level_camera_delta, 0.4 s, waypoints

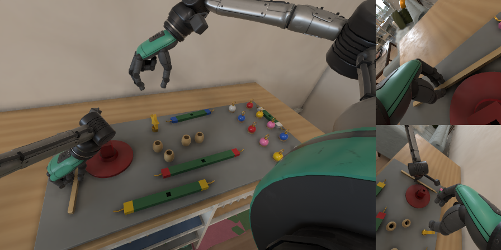R -74 240 439, 0 100 -1, -97 0 -22, 43, tips 14 18 125, 24 76 125, 6 76 126, -10 40 66, -21 39 60. L -288 490 288, 0 100 0, 96 0 30, 8, tips 15 -35 125, 25 -57 126, 7 -58 125, -10 -40 61, -21 -39 55. Base. Head -40 34. Camera 519, 6 65 75, 100 -10 0

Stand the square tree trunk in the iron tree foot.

R500500500500500500501t500500500i500500500m500500500r500500500l500500500 L500480500501501500492t501489497i499507497m499503499r500499497l500499498 B500500500 E500500
